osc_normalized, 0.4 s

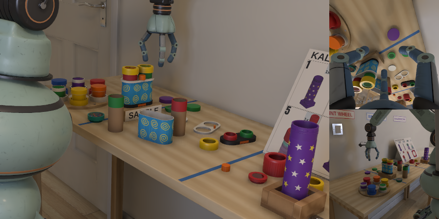R 488 93 154, -1 1 -100, 43 -90 -1, 77, tips 0 -47 146, 40 23 146, -40 23 147. Base. Camera -523 -990 451, 66 68 -30, 73 -68 6

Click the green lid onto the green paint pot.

[0.270, -0.499, -0.151, -0.002, -0.002, 0.055, -0.08, 0.000, 0.000, 0.000, 0.000, 0.000, 0.000, 0.000, 0.000, 0.000, 0.000, 0.000, 0.000]
